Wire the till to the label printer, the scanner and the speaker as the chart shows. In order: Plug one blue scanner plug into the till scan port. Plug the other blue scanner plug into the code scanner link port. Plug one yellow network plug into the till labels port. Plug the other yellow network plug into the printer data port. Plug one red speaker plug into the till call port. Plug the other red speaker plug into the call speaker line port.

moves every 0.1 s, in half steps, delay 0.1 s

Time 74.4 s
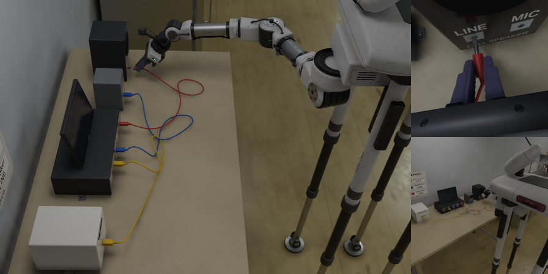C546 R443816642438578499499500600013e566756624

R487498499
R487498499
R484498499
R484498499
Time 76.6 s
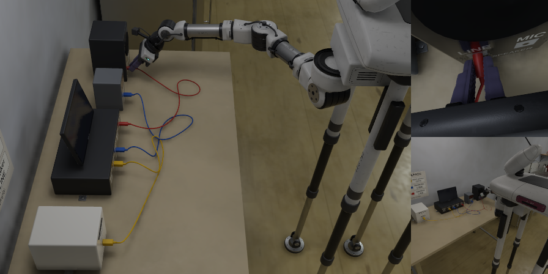C546 R437816642438579499499500600013e561757622

R503498500500500500514
hold
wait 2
R500500500
hold
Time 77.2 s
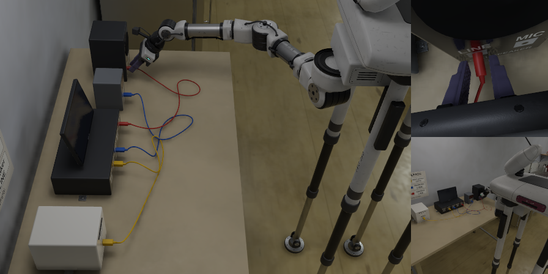C546 R438816642438579499499500600027e561756622

R503498500
R508486500
R521472501
R541454501
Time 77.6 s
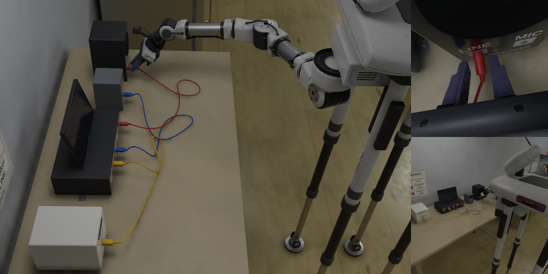C546 R440813642438578499499500600027e563755623

R565442503500500500524
R591432502
R605434502
R607436502
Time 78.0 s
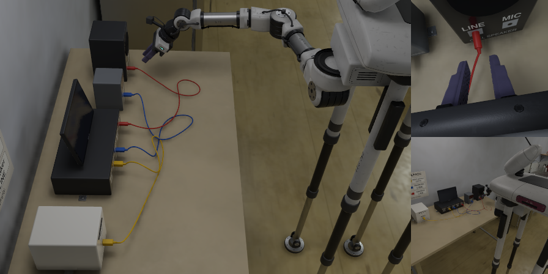C546 R457800643438578500500500600042e582745630

R595446501
R571462500
R544476498
R520490500
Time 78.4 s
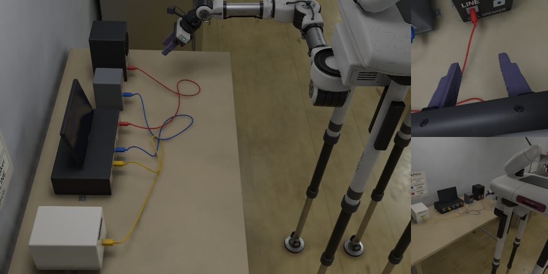C546 R472791643438578500499500600051e598739632

hold
hold
hold
hold
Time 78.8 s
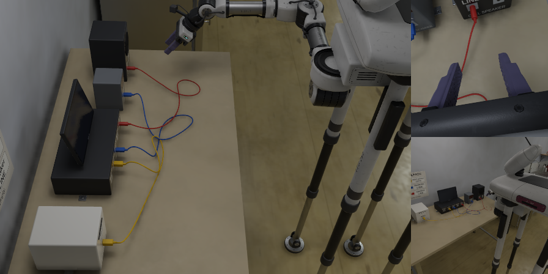C546 R473791643438578499499500600051e599739632

hold
hold
hold
hold
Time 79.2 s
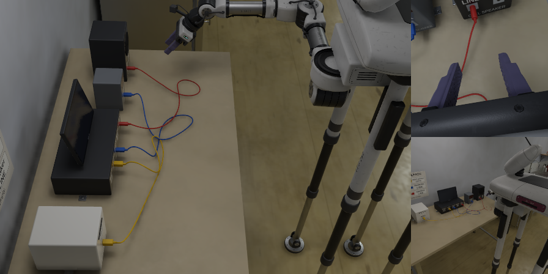C546 R473791643438578499499500600051e599739632

hold
hold
hold
hold
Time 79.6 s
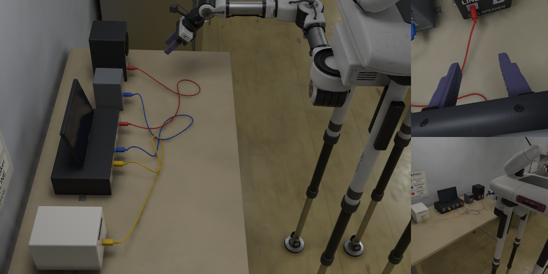C546 R473791643438578499499500600051e599739632

done
